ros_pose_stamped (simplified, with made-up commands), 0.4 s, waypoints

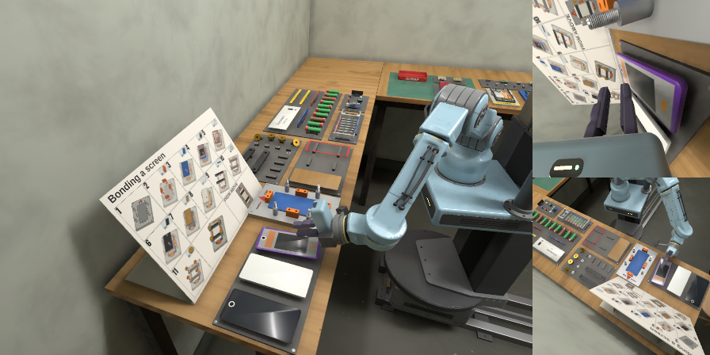R 602 474 51, 91 -18 -38, -38 7 -92, 16. Base. Camera 582 1012 619, 15 -79 -60, -99 -17 -3
pose: {position: {x: 0.6024, y: 0.4744, z: 0.0507}, orientation: {x: -0.529, y: 0.641, z: -0.430, w: 0.351}}
gripper: {position: 0.0160}
base: {forward: 0.0000, left: 0.0000, turn_left: 0.000}

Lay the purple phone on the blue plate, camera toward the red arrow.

pose: {position: {x: 0.6108, y: 0.4854, z: 0.0389}, orientation: {x: -0.525, y: 0.635, z: -0.438, w: 0.360}}
